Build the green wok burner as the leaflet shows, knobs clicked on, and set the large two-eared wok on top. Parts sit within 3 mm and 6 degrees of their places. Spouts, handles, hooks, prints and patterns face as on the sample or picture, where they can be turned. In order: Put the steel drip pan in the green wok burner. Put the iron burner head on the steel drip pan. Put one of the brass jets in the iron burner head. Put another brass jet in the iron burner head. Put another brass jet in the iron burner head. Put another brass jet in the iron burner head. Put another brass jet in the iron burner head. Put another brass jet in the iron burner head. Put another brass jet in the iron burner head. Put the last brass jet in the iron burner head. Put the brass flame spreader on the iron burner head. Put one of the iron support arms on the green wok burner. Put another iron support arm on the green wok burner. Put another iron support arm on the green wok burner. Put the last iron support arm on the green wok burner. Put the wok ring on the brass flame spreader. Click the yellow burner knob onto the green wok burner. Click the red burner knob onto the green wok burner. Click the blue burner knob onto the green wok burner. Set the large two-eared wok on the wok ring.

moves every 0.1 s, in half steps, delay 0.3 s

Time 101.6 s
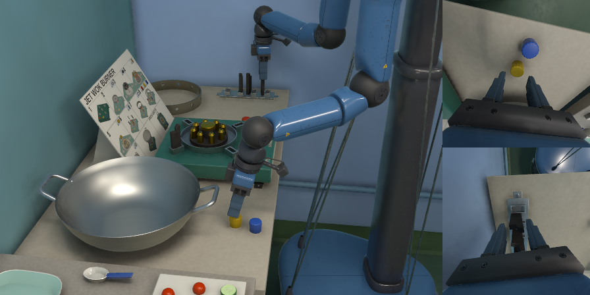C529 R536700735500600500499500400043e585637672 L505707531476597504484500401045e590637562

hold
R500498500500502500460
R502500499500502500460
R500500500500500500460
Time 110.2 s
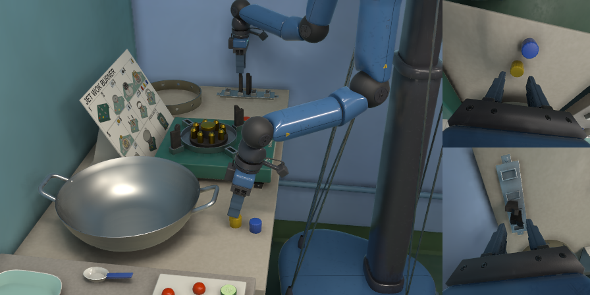C529 R516693737500600500485500401043e574635682 L505707531476597504484500401045e590637562

R500538500
R500536500
R500528500500500500500
R500516500
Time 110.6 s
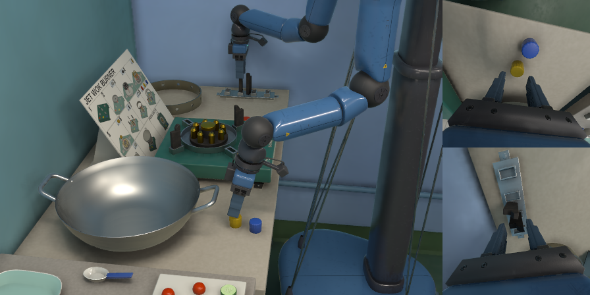C529 R515699737500600500484500401043e573635682 L505707531476597504484500401045e590637562

hold
hold
R500498500500500500460
R502500499500500500460
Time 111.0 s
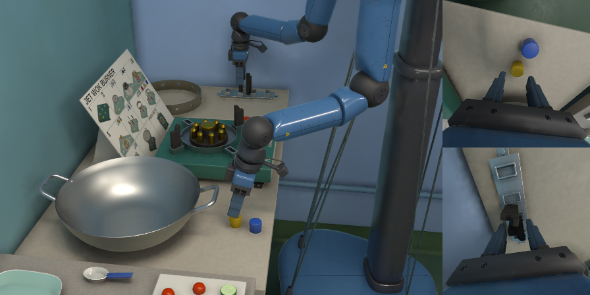C529 R515704737500600500484500401043e573635683 L505707531476597504484500401045e590637562

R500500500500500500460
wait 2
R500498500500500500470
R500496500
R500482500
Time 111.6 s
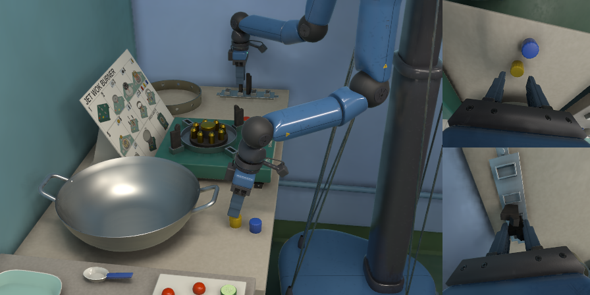C529 R515704737500600500484500401030e573635683 L505707531476597504484500401045e590637562

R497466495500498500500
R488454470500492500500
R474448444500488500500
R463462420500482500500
